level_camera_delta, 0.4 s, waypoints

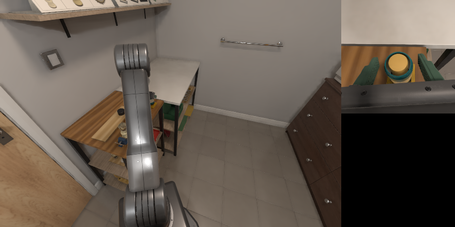R -152 562 847, 16 62 77, 98 2 -21, 71. Base. Camera 648, 0 66 75, 100 0 0

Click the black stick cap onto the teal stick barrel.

R457449467510491505507 B500500500
